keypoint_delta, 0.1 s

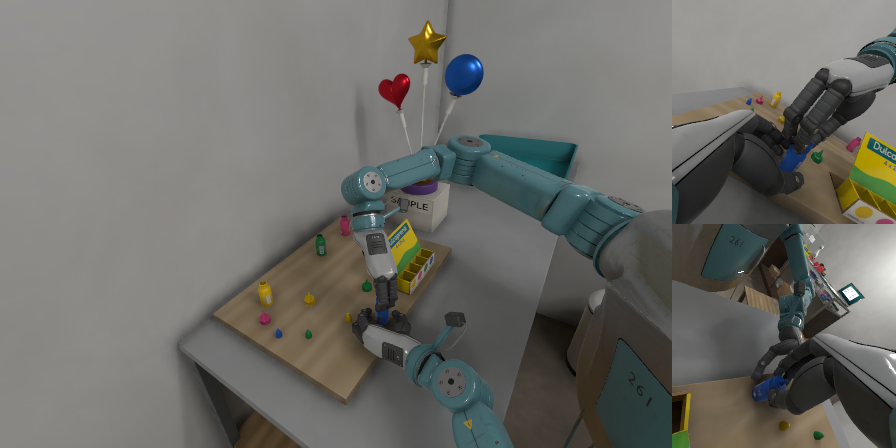R 55 470 492, -3 100 -1, 13 -1 -99, 16, tips 16 31 124, 24 63 125, 7 61 125. L 56 508 484, 7 33 94, 100 0 -8, 39, tips 15 -21 124, 21 -74 125, 4 -75 125. Base. Camera 555, -4 51 86, 100 7 0

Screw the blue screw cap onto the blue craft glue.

R501502499510500489488500520t501512497i499497499m499493497 L500500500504501500495501501t500501500i500499500m500500500
